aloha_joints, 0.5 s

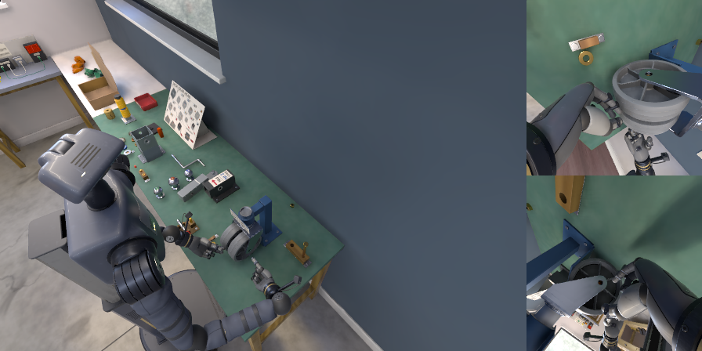R joints 1 23 7 87 82 -97 77, 412 -195 107, -12 99 11, 15 13 -98, 30, tips 15 16 125, 16 79 126, 6 43 79, -10 40 66, -21 39 59. L joints -41 -6 -29 120 2 -34 131, 310 -64 98, 64 -77 0, -20 -16 97, 3, tips 15 -38 124, 23 -56 126, 6 -56 125, -10 -40 66, -21 -39 60. Torso joints 798. Base. Camera 235 -603 1178, 32 57 -76, 86 -50 -2
[-0.708, -0.102, -0.515, 2.091, 0.032, -0.599, 2.281, 0.03, 0.015, -0.038, 0.124, 0.023, -0.056, 0.126, 0.006, -0.056, 0.125, -0.010, -0.040, 0.066, -0.021, -0.039, 0.060, 0.026, 0.399, 0.116, 1.526, 1.437, -1.699, 1.336, 0.31, 0.015, 0.016, 0.125, 0.016, 0.079, 0.126, 0.006, 0.043, 0.079, -0.010, 0.040, 0.066, -0.021, 0.039, 0.059, 0.798, 0.000, 0.000, 0.000]

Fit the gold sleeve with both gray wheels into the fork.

[-0.707, -0.102, -0.515, 2.091, 0.032, -0.599, 2.281, 0.03, 0.015, -0.038, 0.124, 0.023, -0.057, 0.126, 0.006, -0.056, 0.125, -0.010, -0.040, 0.066, -0.021, -0.039, 0.060, 0.026, 0.399, 0.116, 1.524, 1.437, -1.698, 1.335, 1.00, 0.016, -0.012, 0.123, 0.023, 0.105, 0.125, 0.006, 0.107, 0.125, -0.010, 0.040, 0.066, -0.021, 0.039, 0.059, 0.798, 0.000, 0.000, 0.000]
